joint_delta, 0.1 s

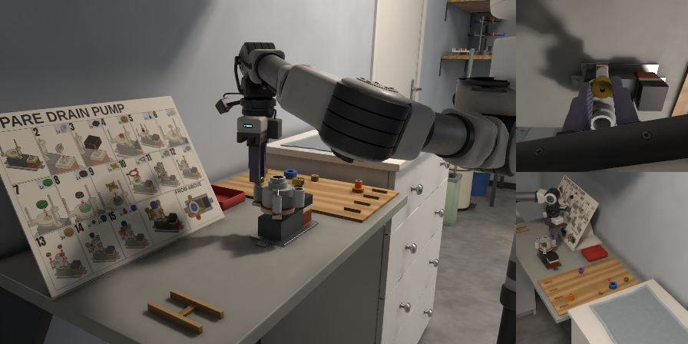R joints -60 100 75 116 75 99 125, 660 3 124, 0 0 -100, -6 -100 0, 23. Torso joints 614. Base. Camera 419 858 363, 26 -93 -26, -96 -27 1

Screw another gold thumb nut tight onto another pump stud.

R512475482500516532789491 B500500500
